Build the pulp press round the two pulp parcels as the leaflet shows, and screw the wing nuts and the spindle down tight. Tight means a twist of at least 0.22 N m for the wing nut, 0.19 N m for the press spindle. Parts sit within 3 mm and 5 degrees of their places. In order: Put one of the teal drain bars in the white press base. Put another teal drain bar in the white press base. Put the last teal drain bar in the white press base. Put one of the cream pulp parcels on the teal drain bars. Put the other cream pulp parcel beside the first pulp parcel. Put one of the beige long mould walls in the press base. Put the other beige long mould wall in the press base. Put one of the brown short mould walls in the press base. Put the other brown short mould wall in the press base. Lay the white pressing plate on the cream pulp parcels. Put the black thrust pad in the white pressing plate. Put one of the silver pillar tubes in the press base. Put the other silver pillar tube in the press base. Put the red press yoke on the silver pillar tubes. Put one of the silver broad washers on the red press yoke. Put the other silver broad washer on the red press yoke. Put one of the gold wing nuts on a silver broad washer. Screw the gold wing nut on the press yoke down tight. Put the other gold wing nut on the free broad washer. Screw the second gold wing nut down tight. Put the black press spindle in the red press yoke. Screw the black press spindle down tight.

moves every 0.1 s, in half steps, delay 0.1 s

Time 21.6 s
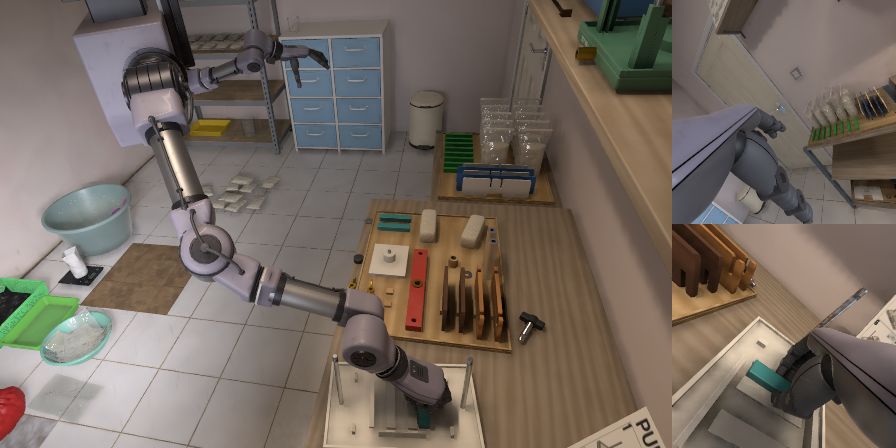C537 R529705374501600499600499491020t514529624i522564625m505565625r488542556l472540551e435626404 L472629643541590513414543473096t515512623i526395624m505394625r484394622l460398603e354625635

Rt500496500i500504500m500503500
Rt500496500
Rt500496500i500503500
Ri500501500
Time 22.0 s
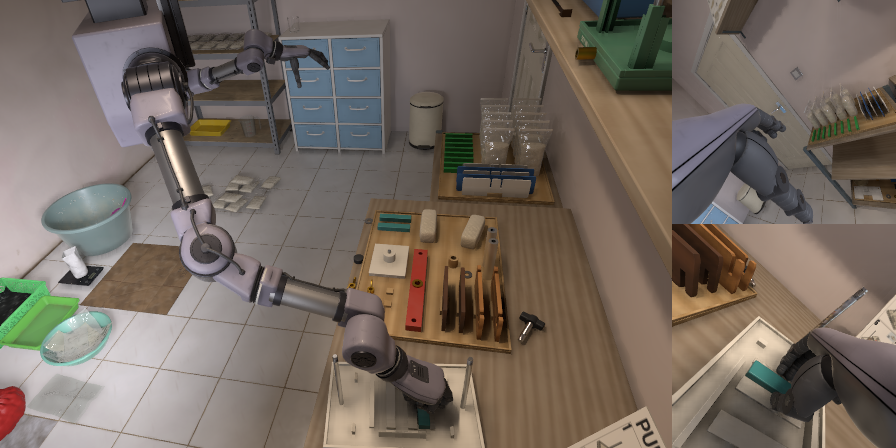C537 R530705374501600499600499491027t514526623i522568625m505568625r488542556l472540551e435626404 L472629643541590513414543473096t515512623i526395624m505394625r484394622l460398603e354625635

Ri500499500
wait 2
R499482504t500494501i500504500m500504500r500498504l500498504
R499464516500496500500t500493501r500499505l500499504
R500462549498484500500t500496501r500499505l500499504
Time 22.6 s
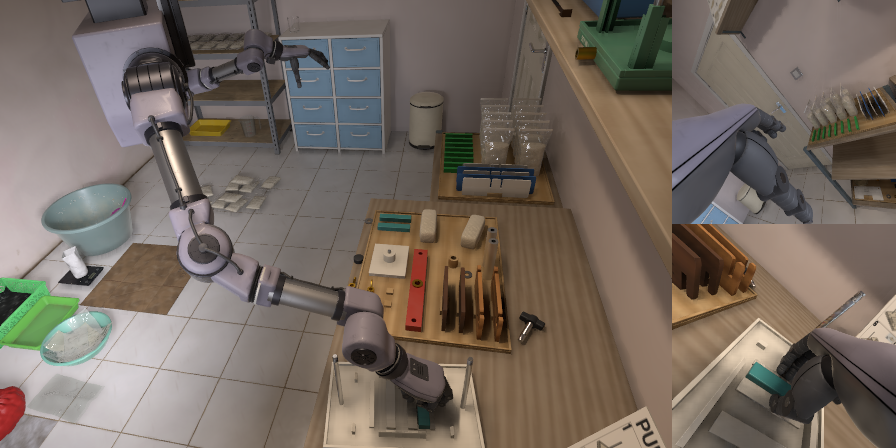C537 R529702375501600499600499491032t514522624i522569625m505570625r488541558l473539553e434625403 L472629643541590513414543473096t515512623i526395624m505394625r484394622l460398603e354625635

R502476585498472500500t500500501i500502500r500499506l500499505
R502488610496466499500r500499505
R502490620496462499500l500499504
R500488622496460501500r500500502
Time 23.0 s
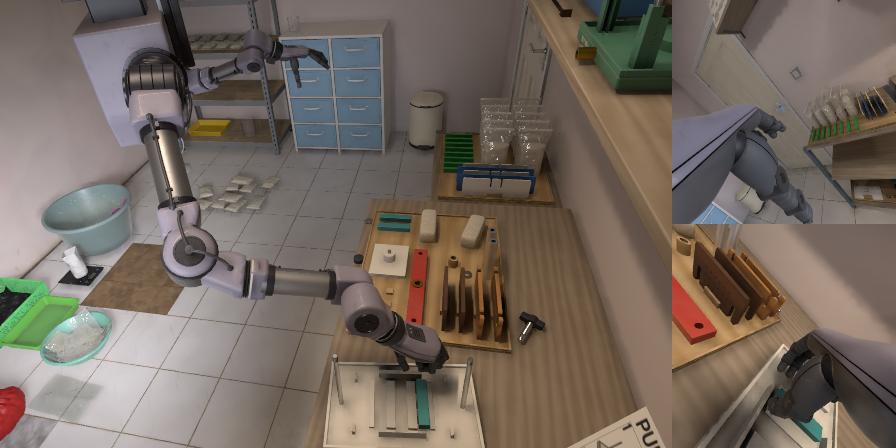C537 R529697393502600496599498512036t514521625i523572625m505572625r489540565l473538558e428624399 L472629643541590513414543473096t515512623i526395624m505394625r484394622l460398603e354625635

R502488620496460501500
R502488622498460500500
R502490622498462500500
R502490620496462499500
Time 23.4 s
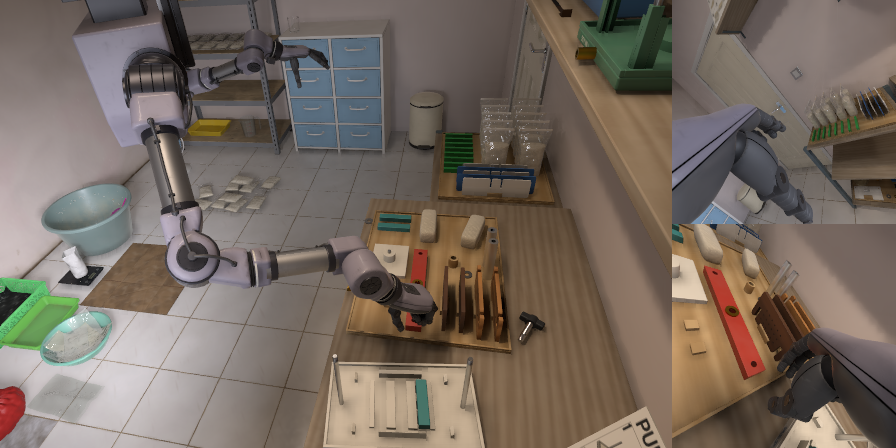C537 R529695419503600494592499540036t515521625i523572625m505572625r489540566l473537560e426630404 L472629643541590513414543473096t515512623i526395624m505394625r484394622l460398603e354625635

R502492622496462499500
R502494620498462498500
R502496622498460498500
R502496620496460497500
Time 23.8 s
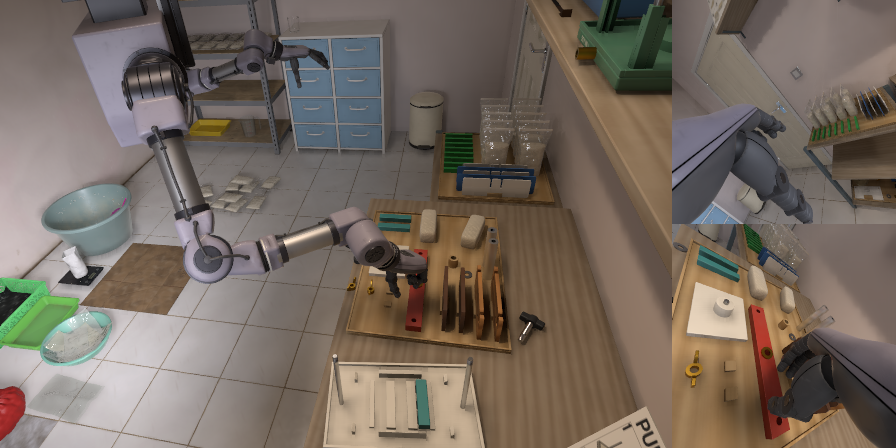C537 R529694445507599492577500564036t515521625i523572625m505572625r489540566l473537560e428640417 L472629643540590513414543473096t515512623i526395624m505394625r484394622l460398603e354625635

R502498620496462497500
R500498622496462497500
R500500620498462498500
R500500620498462498500
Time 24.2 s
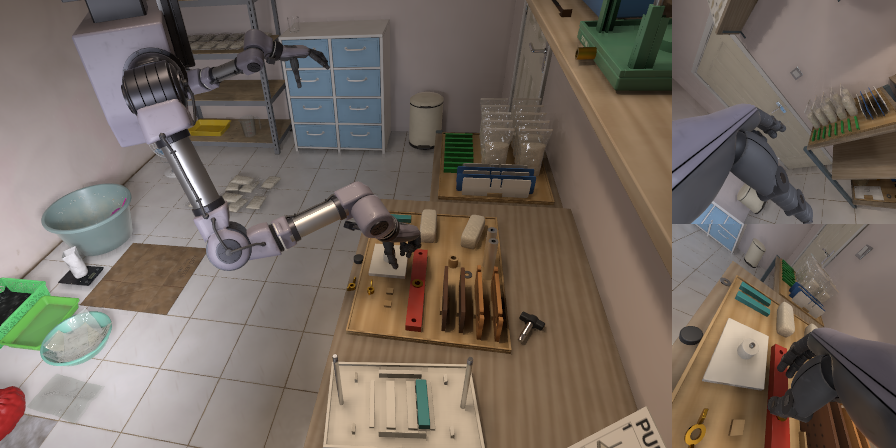C537 R529693470512599492556500583036t515521625i523572625m505572625r489540566l473537560e432649438 L472629643540590513414543473096t515512623i526395624m505394625r484394622l460398603e354625635

R502500620496462497500
R501500614496464497500
R501500604498466498500
R501498577498474498500
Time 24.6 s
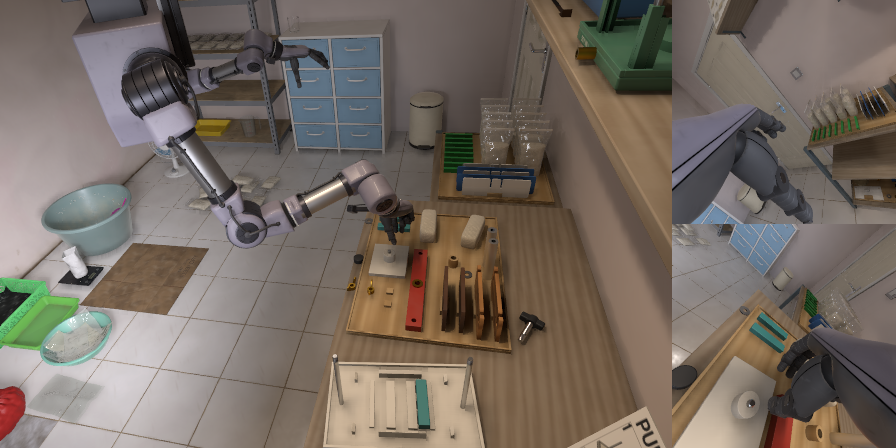C537 R529693495516599494531501595036t515521625i523572625m505572625r489540566l473537560e437652460 L472629643541590513414543473096t515512623i526395624m505394625r484394622l460398603e354625635

R500498551498484498500
R500500526500492500500
hold
R500500498500500500500
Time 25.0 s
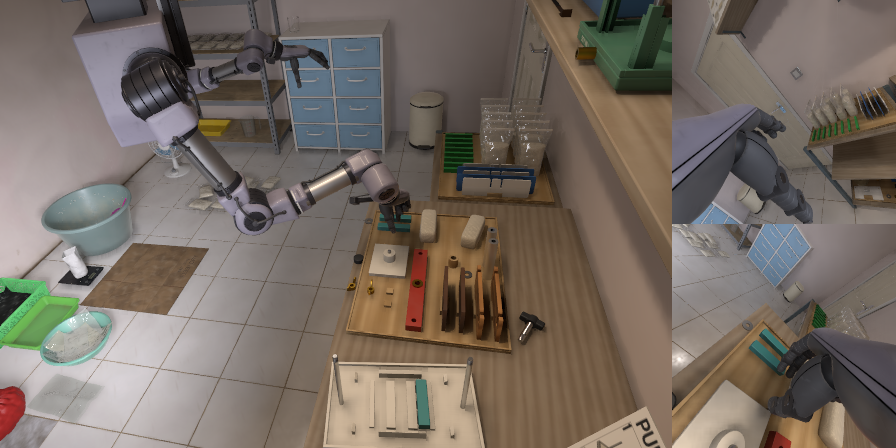C537 R529693505517598495521502598036t515521625i523572625m505572625r489540566l473537560e439651471 L472629643541590513414543473096t515512623i526395624m505394625r484394622l460398603e354625635

hold
B500501500
B502509500
B506523499
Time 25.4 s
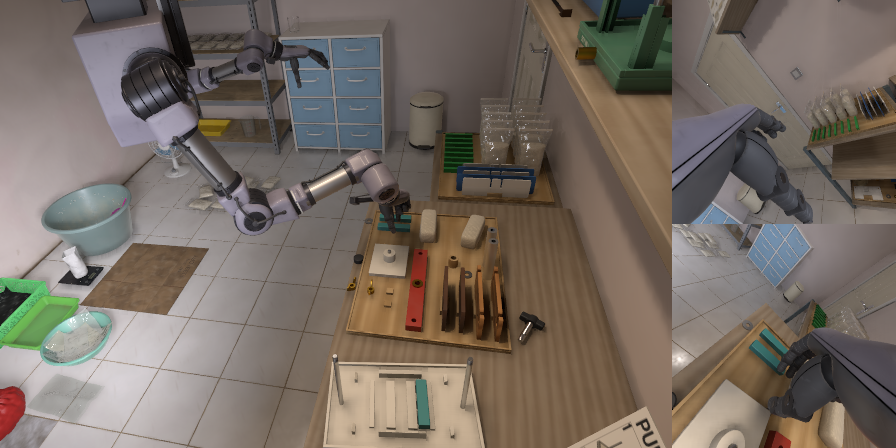C537 R529693505517598495521502598036t515521625i523572625m505572625r489540566l473537560e439651471 L472629643541590513414543473096t515512623i526395624m505394625r484394622l460398603e354625635

B510538499
B513548498
B514551498
B513549498
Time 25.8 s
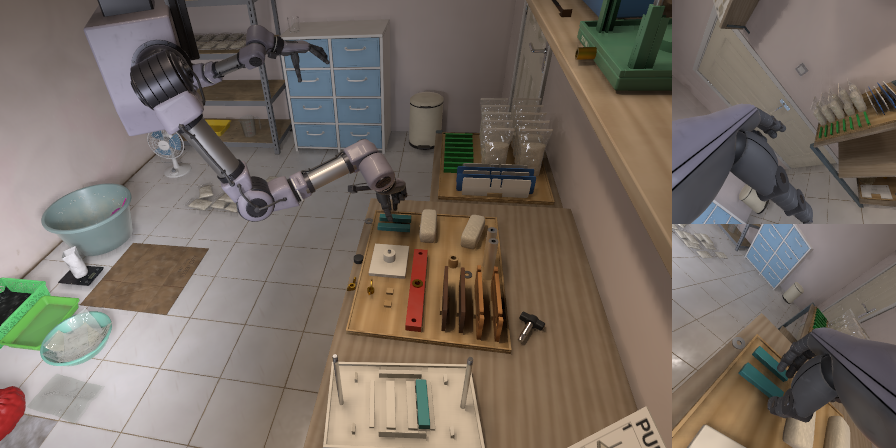C537 R528693521517598495521502598036t515521625i523572625m505572625r489540566l473537560e439651485 L471629660541590513414543473096t515512623i526395624m505394625r484394622l460398603e354625649

B510538499
B505522499
hold
hold
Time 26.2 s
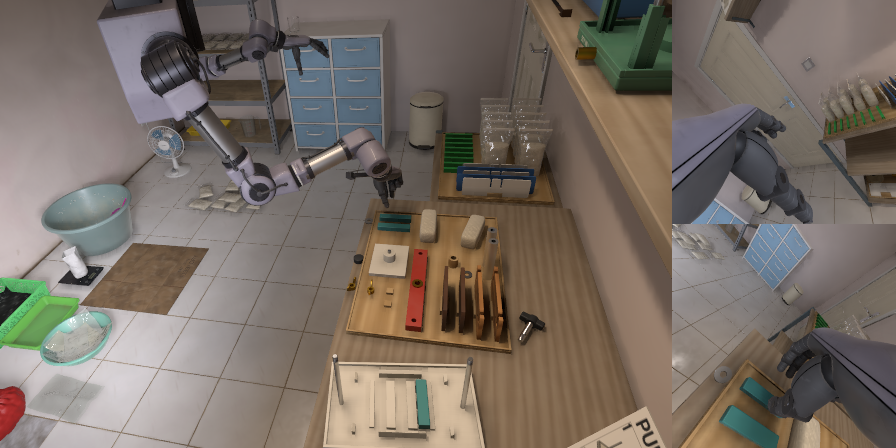C537 R527693536517598495522502598036t515521625i523572625m505572625r489540566l473537560e438651502 L471629675541590513413543474096t515512623i526395624m505394625r484394622l460398603e354625667

hold
hold
hold
hold
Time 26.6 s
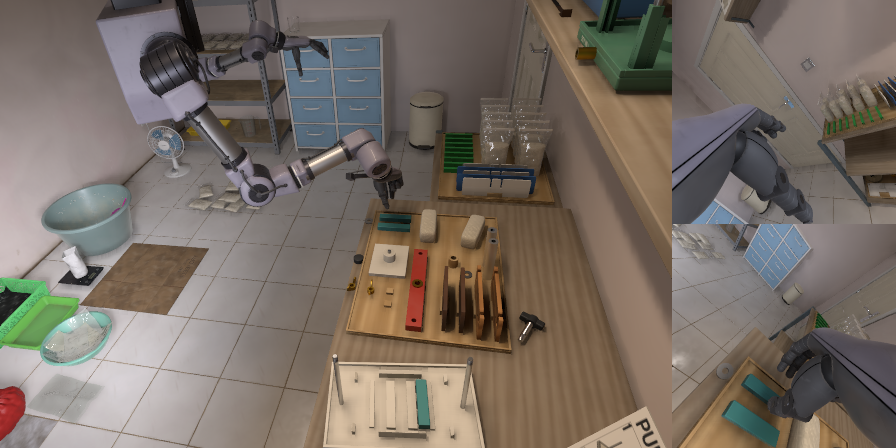C537 R527693535517598495522502598036t515521625i523572625m505572625r489540566l473537560e437651501 L471629674541590513413543474096t515512623i526395624m505394625r484394622l460398603e354625666

hold
R495514503
R491530507
R486546508
R488552510
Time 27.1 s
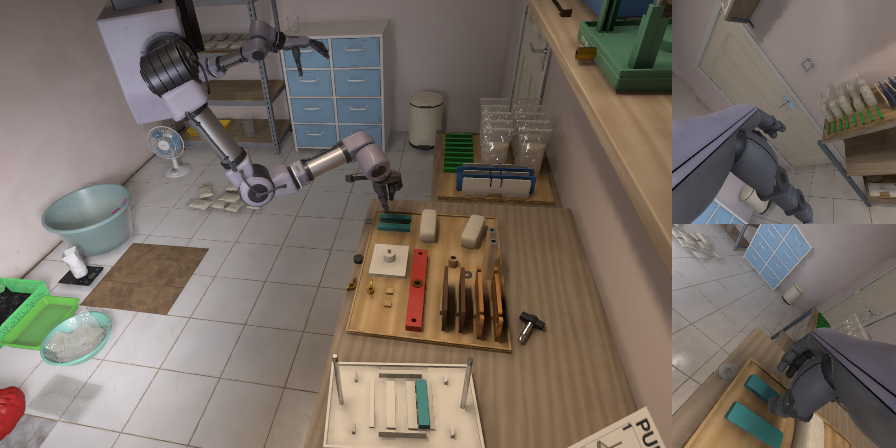C537 R526696535517598494522502598036t515521625i523572625m505572625r489540566l473537560e436651502 L471629674541590513413543474096t515512623i526395624m505394625r484394622l460398603e354625666

R490546509
R493538505
R496532501
R498524500
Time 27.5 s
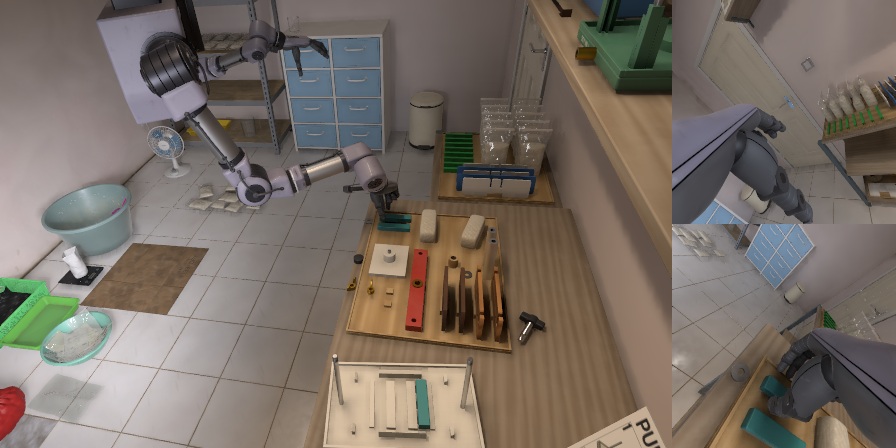C537 R524706537517598495522502598036t515521625i523572625m505572625r489540566l473537560e434652503 L471629674541590513413543474096t515512623i526395624m505394625r484394622l460398603e354625666

R500514500
hold
hold
Rt500504499i500499500m500499500
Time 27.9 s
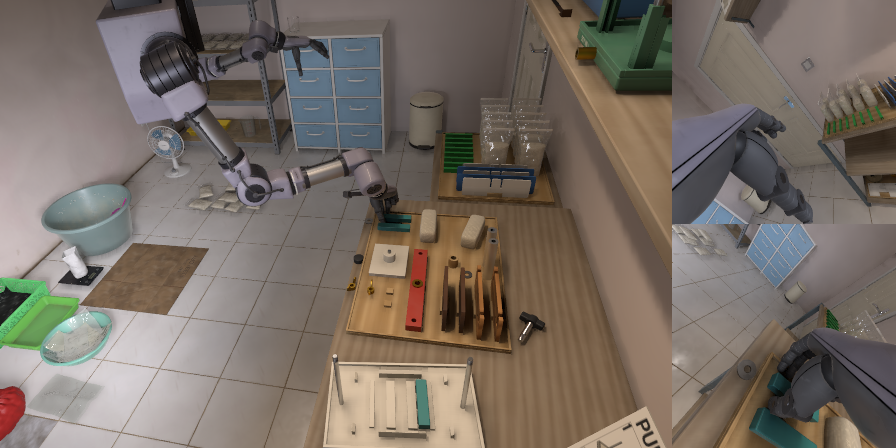C537 R524709537517598495522502598036t515521625i523572625m505572625r489540566l473537560e434652504 L471629674541590513413543474096t515512623i526395624m505394625r484394622l460398603e354625666

Rt500507499i500496500m500495500
Ri499492500
Ri500496500m500496500
Rt500503500i500496500m500496500
Ri500496500m500496500
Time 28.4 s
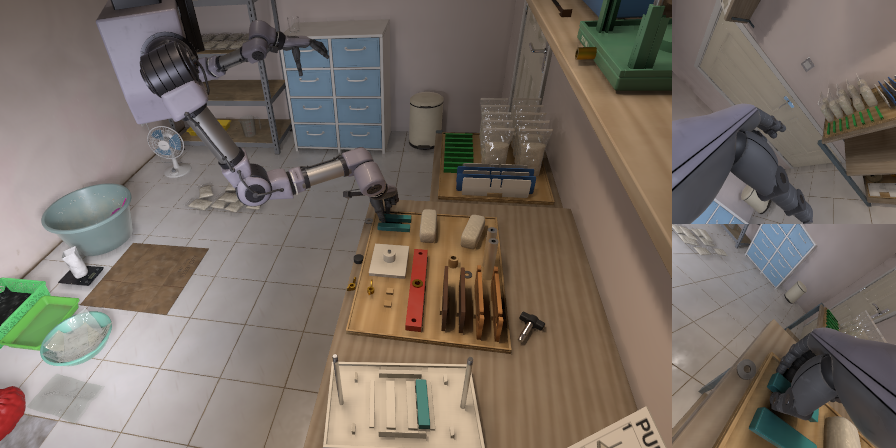C537 R524709537517598495522502598024t515527624i522566625m505567625r489540566l473537560e434652503 L471629674541590513413543474096t515512623i526395624m505394625r484394622l460398603e354625667

Rt500503500m500496500
Rt501500500i500499500m500499500
Rt501509498i500497499m500497499r500500498l500500499
Rt502517495i499493498m500493497r500500497l500500497
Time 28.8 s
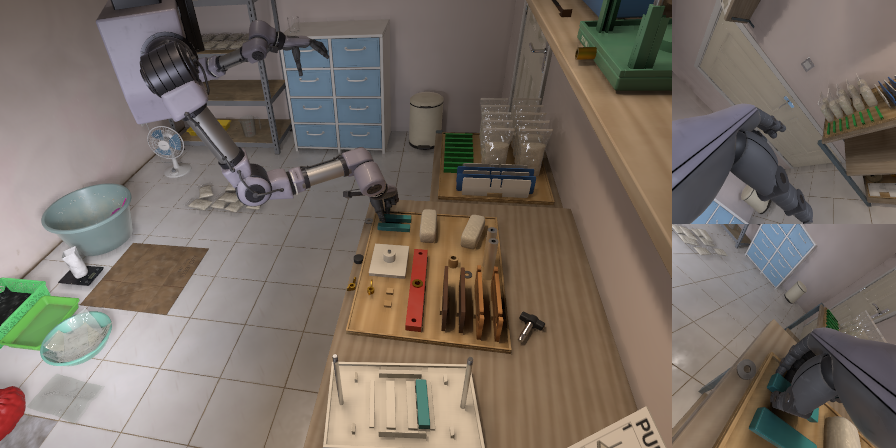C537 R524709537517598495522502598020t515528624i522564625m505564625r489540566l473537560e434652504 L471629674541590513413543474096t515512623i526395624m505394625r484394622l460398603e354625667

Rt502521493i499491497m500491496
Ri499490497r500500497
Rt502520493i499488496m500489495r500500497l500500498
Rm500489496l500500498
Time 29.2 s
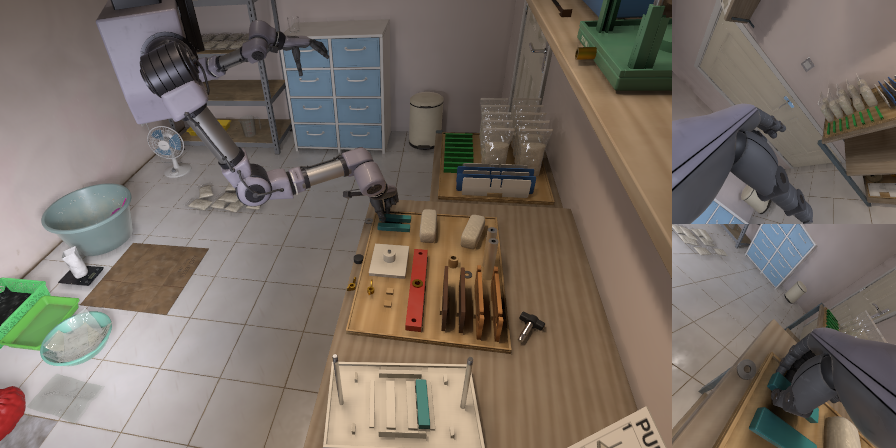C537 R524709537517598495522502598017t515532623i522564625m505563625r489540563l473537557e434652504 L471629674541590513413543474096t515512623i526395624m505394625r484394622l460398603e354625667

Rr500500497l500500498
R500498500l500500498
R501478496
R498458486500504500500r500501497l500501498
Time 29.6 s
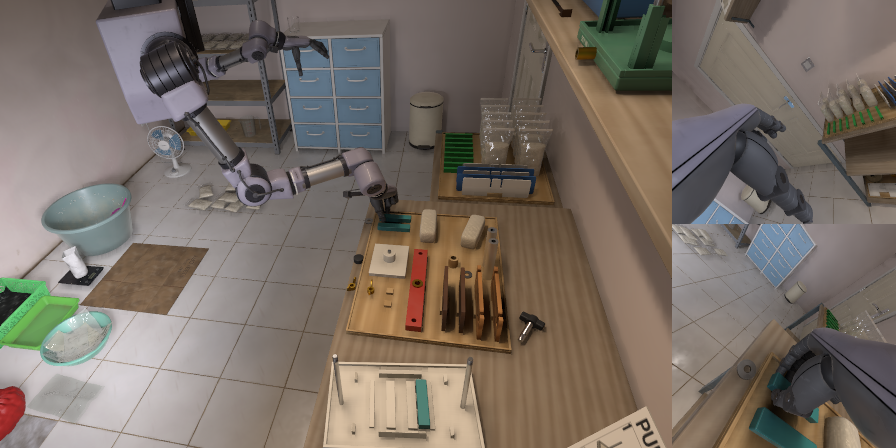C537 R524709537517598495522502598017t515531624i522563625m505563625r489540559l473537554e434652504 L471629674541590513413543474096t515512623i526395624m505394625r484394622l460398603e354625667

R498454451500514500500
R496456414500524500500
R496458392500528500500r500501499l500501499
R496458382500532500500
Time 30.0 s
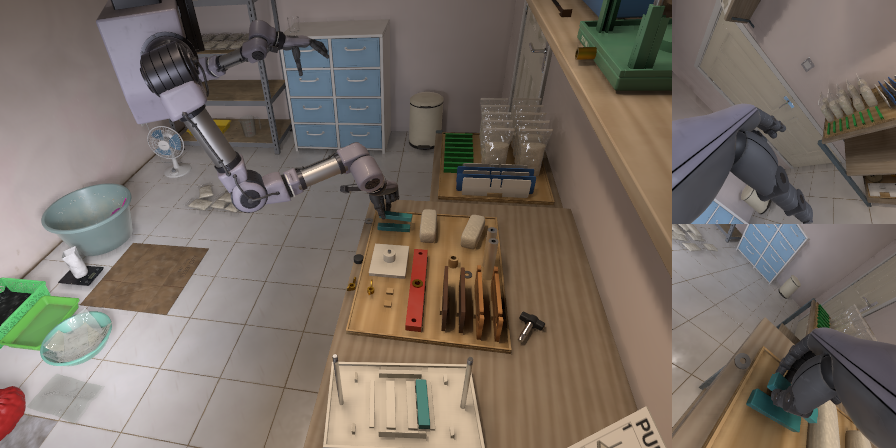C537 R523700527517598493531502595017t515531624i522563625m505563625r488541557l473538553e431653496 L471629674541590513413543474096t515512623i526395624m505394625r484394622l460398603e354625667

R496462382500532500500
R496464380500532500500r500501500l500501499
R494468377500532500500
R494474377500534500500
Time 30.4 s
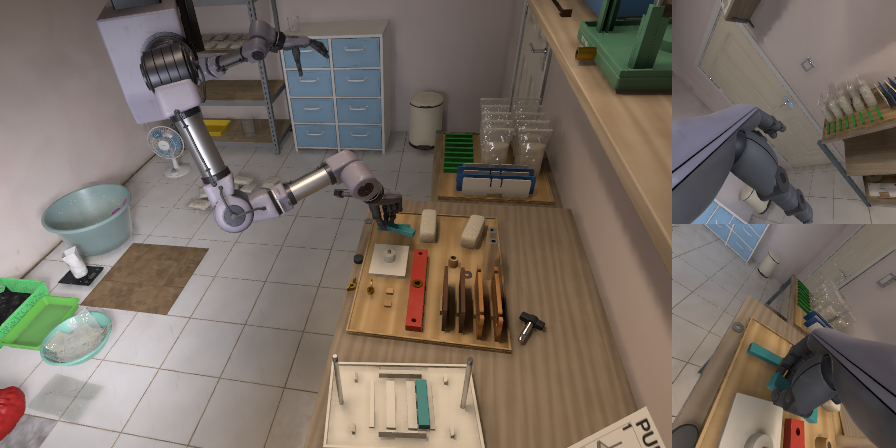C537 R523692502515598489552502585017t515531624i522563625m505563625r488542556l472539552e427651471 L471629674541590512413543474096t515512623i526395624m505394625r484394622l460398603e354625667

R494482377500534500500
R495488375500534500500
R495494373500534500500
R495498375500534500500
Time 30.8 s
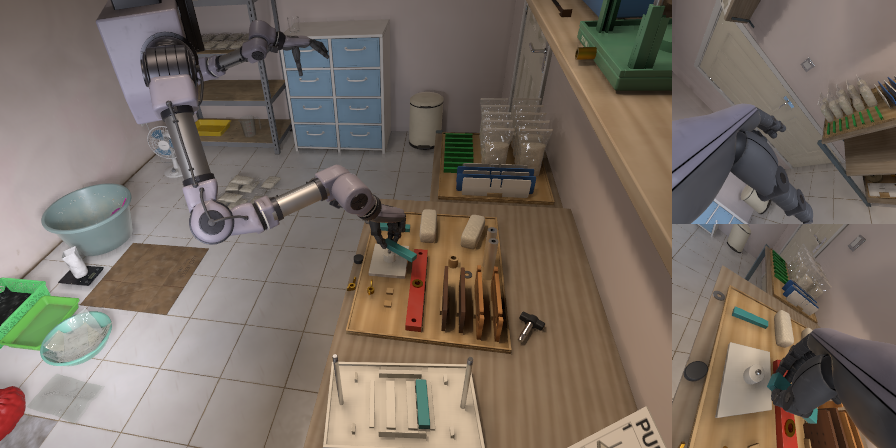C537 R522687475511598486572502570017t515531624i522563625m505563625r488543556l472540551e422639445 L471629674541590512413543474096t515512623i526395624m505394625r484394622l460398603e354625667

R496500378500534500500
R495502375498534500500
R495500371498534500500
R495500375498532498500
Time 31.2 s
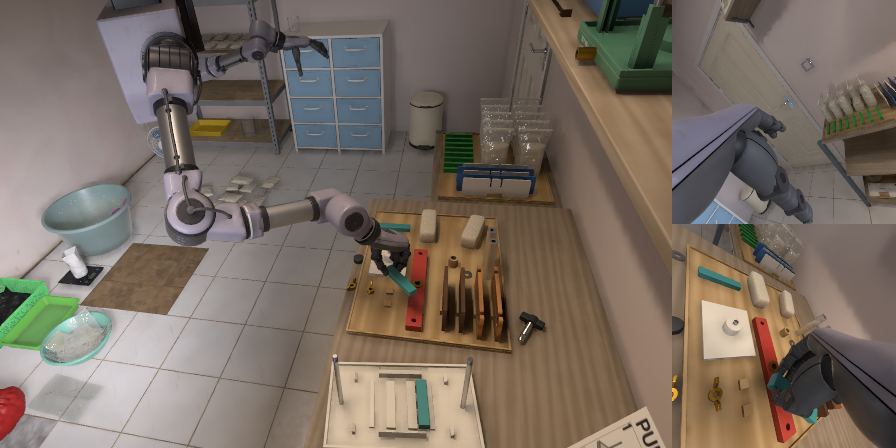C537 R521687448507598484587502549017t515531624i522563625m505563625r488543556l472540551e420621427 L471629674541590512413543474096t515512623i526395624m505394625r484394622l460398603e354625667

R495500373500534498500
R494500377500534500500
R495500373498534500500
R497500374498534500500
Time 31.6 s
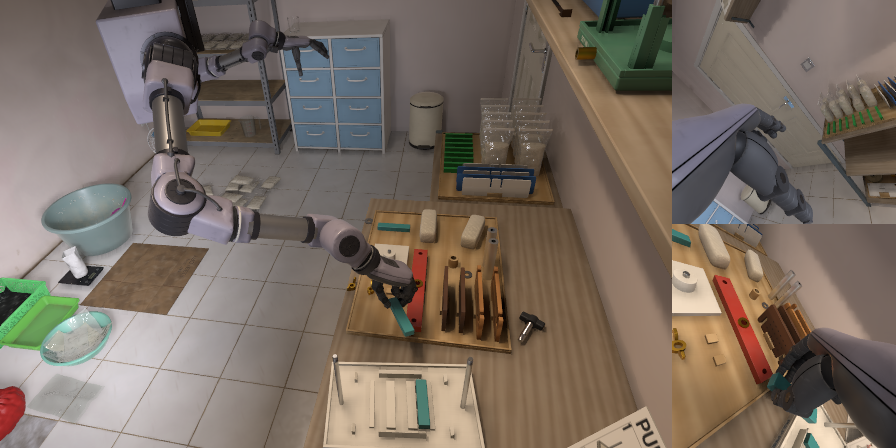C537 R520687422503598483596502527017t515531624i522563625m505563625r488543556l472540551e421607419 L471629674541590512413543474096t515512623i526395624m505394625r484394622l460398603e354625667

R495502373498534500500
R496508378498534500500
R496534394498530500500
R497560422500522500500
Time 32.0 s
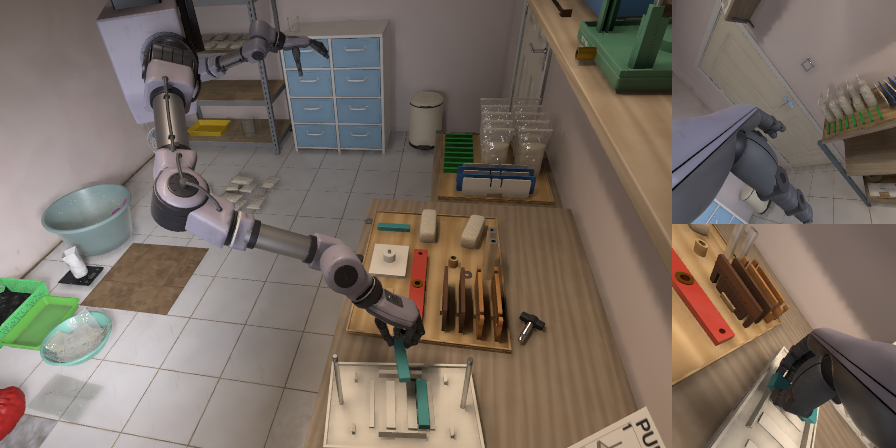C537 R520687395499598482600501502017t515531624i522563625m505563625r488543556l472540551e424606419 L471629674541590513413543474096t515512623i526395624m505394625r484394622l460398603e354625667

R498566461
R502552490498502502500
R500532500
R500514502
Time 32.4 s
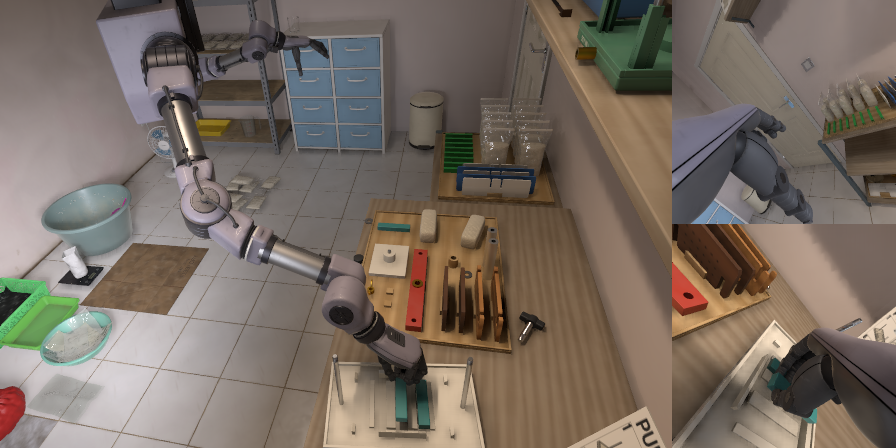C537 R520699384497599483600502492017t515531624i522563625m505563625r488543556l472540551e431619429 L471629674541590513413543474096t515512623i526395624m505394625r484394622l460398603e354625666

hold
hold
hold
hold
hold
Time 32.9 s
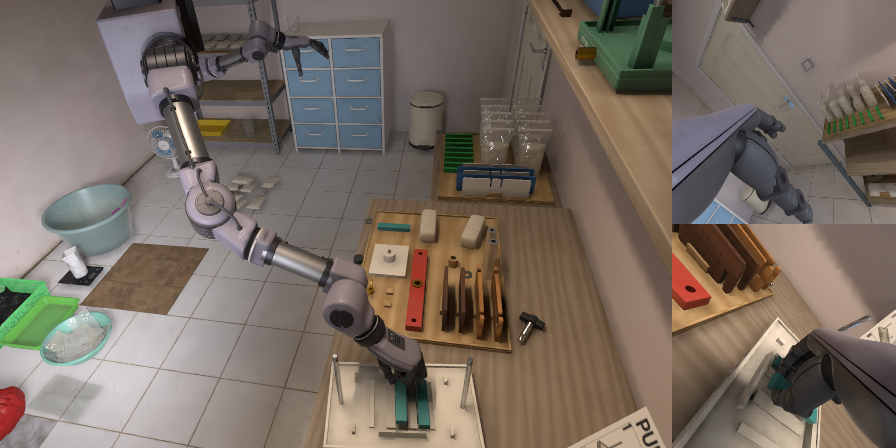C537 R519701384497598482600502492017t515531624i522563625m505563625r488543556l472540551e432620430 L471629674541590513413543474096t515512623i526395624m505394625r484394622l460398603e354625666

R502508502496500499500
R502516502494500499500
R501520504t501520493i499489497m500489495
R502516502t501515496i499492498m500492497
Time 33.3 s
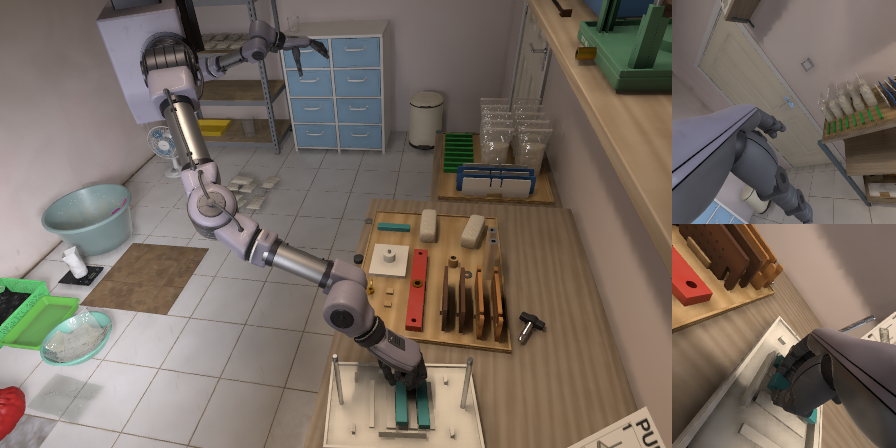C537 R520703384497598480600501492017t515531624i522563625m505563625r488543556l472540551e432622431 L471629674541590513413543474096t515512623i526395624m505394625r484394622l460398603e354625666

R500508498t500505499i500497499m500497499
R500504498t501500500i500501500m500501500
Rt501500500
Ri500502500m500501500
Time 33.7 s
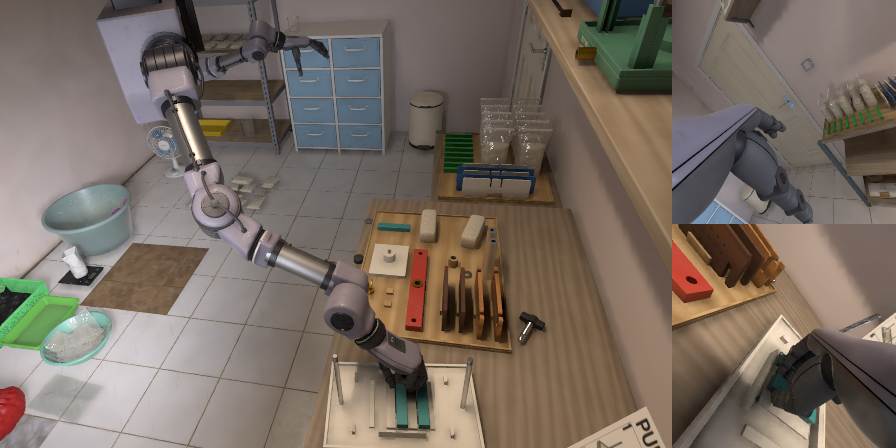C537 R520704384497598480600501492019t515529624i522563625m505563625r488543556l472540551e433623433 L471629674541590513413543474096t515512623i526395624m505394625r484394622l460398603e354625666

Rt500500499i500503500m500501500
Rt500499499i500505500m500503500
Rt500497499i501507501m500504500
Ri501507501
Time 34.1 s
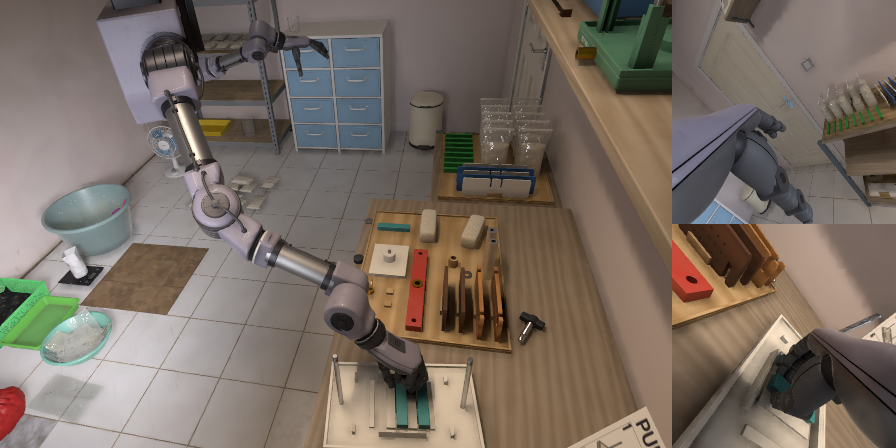C537 R520704384497598479600501492022t515528624i522564624m505566625r488543556l472540551e433623433 L471629674541590513413543474096t515512623i526395624m505394625r484394622l460398603e354625666

Ri501507501
hold
Rt500501500i500505501m500501500
Ri500505501
Rm500502500
hold
R500500502
R500482502i500505502
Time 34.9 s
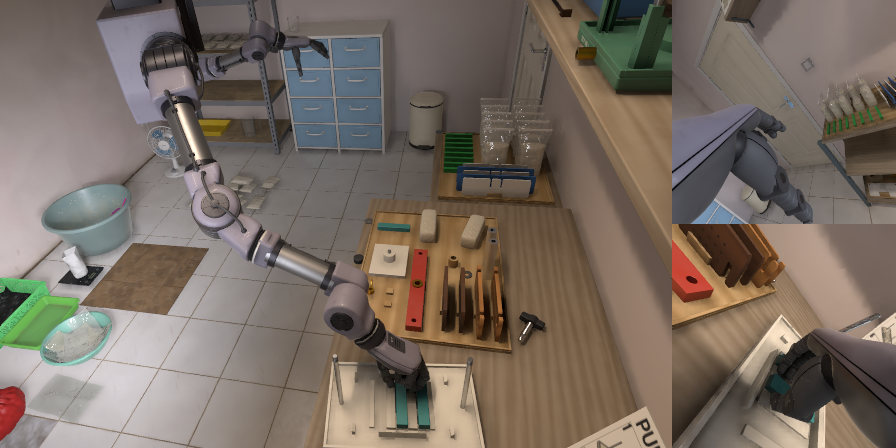C537 R520704384498598479600501492027t515526623i522568624m505568625r488543556l472540551e433623433 L471629674541590513413543474096t515512623i526395624m505394625r484394622l460398603e354625666

R501464508500498500500t500496501i501508502m500504501r500499502l500499502
R502460535498490500500i500504501r500499505l500499504
R502472571500480500500t500496501i500499499r500499505l500499504
R503484604500470500500m500501500r500499506l500499505
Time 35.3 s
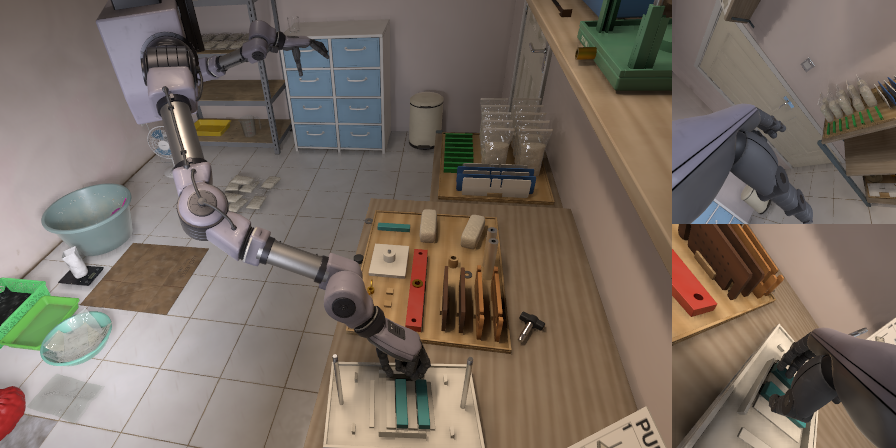C537 R520698389499598478600501497035t515523624i523575626m505572626r488542559l473539554e428620428 L471629674541590513413543474096t515512623i526395624m505394625r484394622l460398603e354625667

R505492614500466500500r500499505l500499504
R504494618502464500500t500499500r500499504l500499504
R504494622502464500500
R504494618500464500500
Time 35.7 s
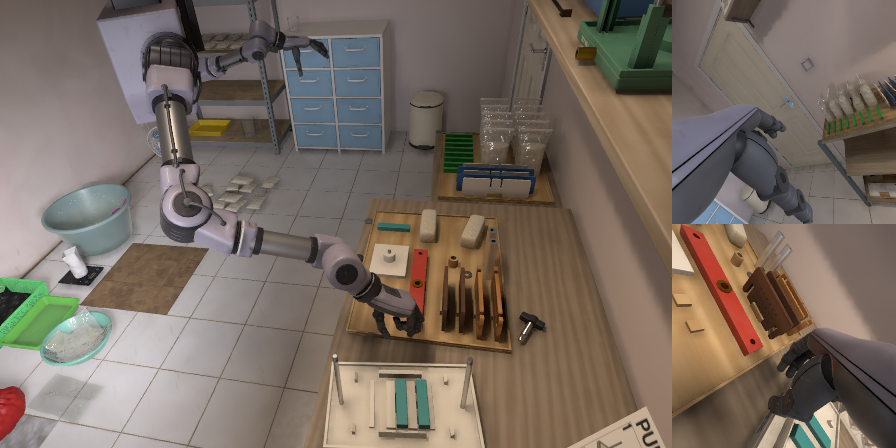C537 R521695413504598478598501522036t515522624i523572625m505573626r489540565l473538559e421617425 L471629674541590513413543474096t515512623i526395624m505394625r484394622l460398603e354625667

R506492621500464500500
R506492621502464500500
R507494617502464500500
R506496619500464500500
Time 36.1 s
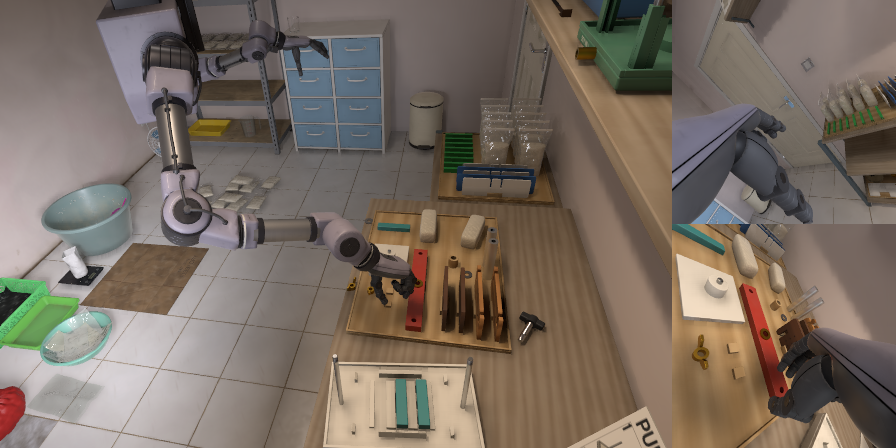C537 R521694439509597480589501546036t515521624i523572625m505573626r489540565l473538559e418622428 L471629674541590513413543474096t515512623i526395624m505394625r484394622l460398603e354625666

R506496621500464500500
R506496621500464502500
R507496617500466502500
R506498619500464500500
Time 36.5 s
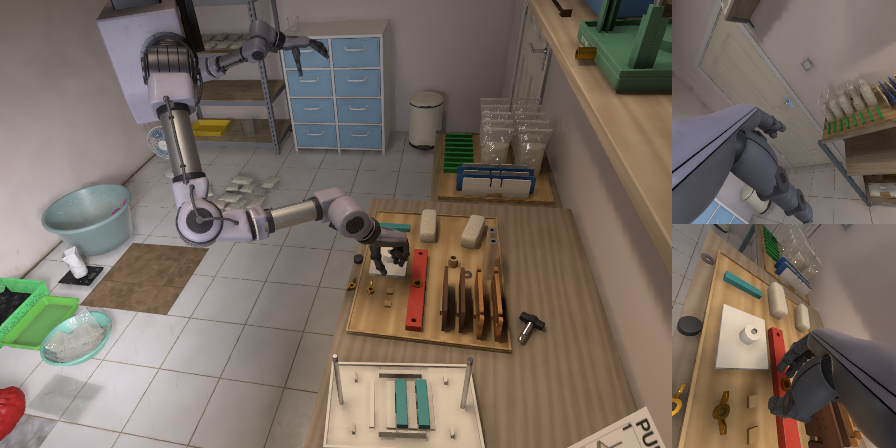C537 R522693464514597482574502568036t515521624i523572625m505573626r489540566l473538559e420634439 L471629674541590513413543474096t515512623i526395624m505394625r484394622l460398603e354625666

R504500620502464500500
R505500616502466500500
R507500617500464500500
R507500617500464500500
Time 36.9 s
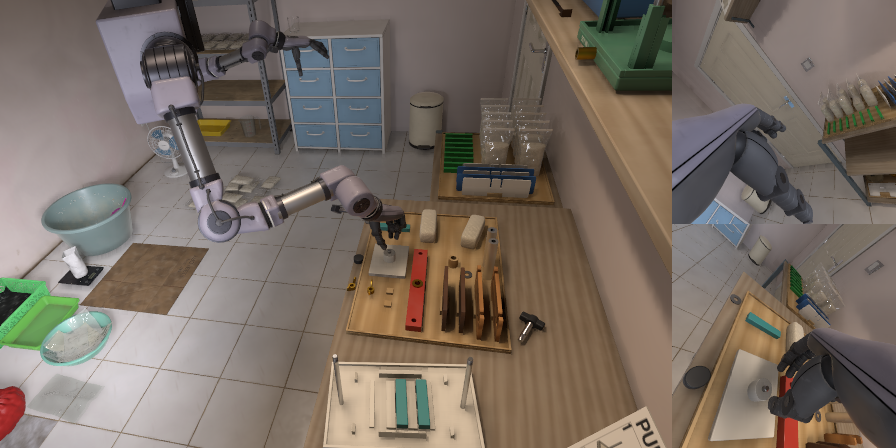C537 R523693490519597486554501584036t515521624i523572625m505573626r489540566l473538559e423646457 L471629674541590513413543474096t515512623i526395624m505394625r484394622l460398603e354625666

R506500619500466500500
R506500610500468500500
R504500596500470500500
R504500572500478500500
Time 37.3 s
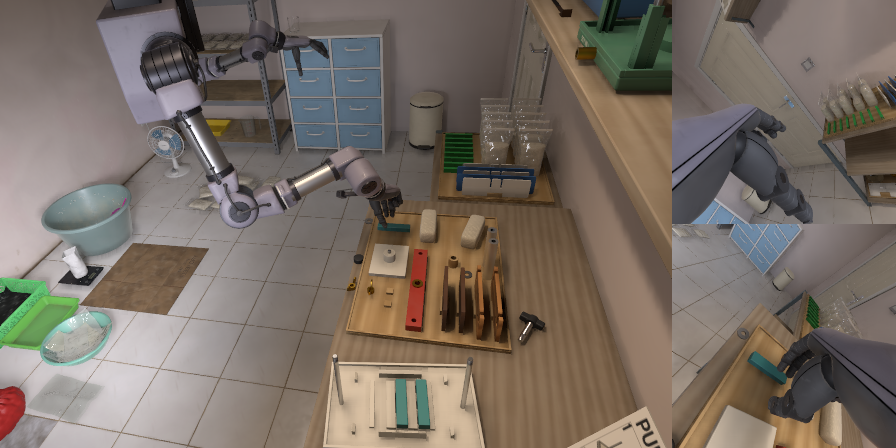C537 R524693514522597491531502595036t515521624i523572625m505573626r489540566l473538559e429652480 L471629674541590513413543474096t515512623i526395624m505394625r484394622l460398603e354625666

R502500547500486500500
R500500524
R500500510500498500500
hold
